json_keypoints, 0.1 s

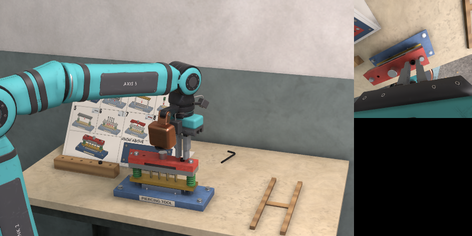R 481 -207 144, 0 1 -100, -16 -99 -1, 15. Camera -814 -769 776, 86 38 -35, 40 -92 -1
{"arm": {"points": [481.0, -207.5, 263.7, 483.9, -189.4, 143.9, 478.2, -224.0, 143.6]}}

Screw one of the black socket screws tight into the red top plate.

{"arm": {"points": [494.3, -194.6, 288.2, 488.7, -175.2, 167.8, 490.4, -219.2, 168.7]}}
